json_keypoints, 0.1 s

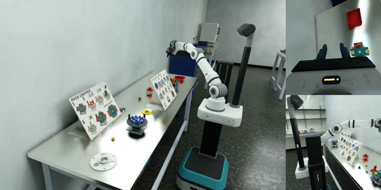R -454 -628 331, -56 -32 -76, -5 93 -36, 43. Base. Camera 1783 133 763, -84 -41 -36, -45 89 4
{"arm": {"points": [-387.3, -589.5, 423.0, -452.8, -657.7, 342.6, -455.9, -598.7, 320.0]}, "base": [0.0, 0.0, 0.000]}

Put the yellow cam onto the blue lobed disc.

{"arm": {"points": [-385.7, -589.6, 421.8, -451.2, -657.5, 341.1, -453.3, -598.6, 318.1]}}
